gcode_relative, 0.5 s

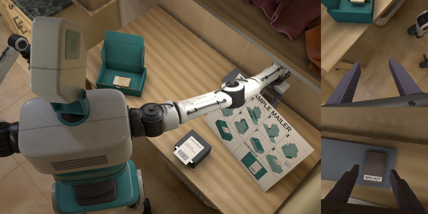R 274 -821 68, 6 -8 -99, -83 -55 -1, 67. L 495 128 122, -5 -42 -91, -99 12 0, 62. Base. Camera -463 -167 1430, 48 -10 -87, -16 -99 2

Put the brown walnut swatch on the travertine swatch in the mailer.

T1 G91 G1 X0.6 Y-1.5 Z-32.0 A-2.3 B-1.1 C0.0 S66.5
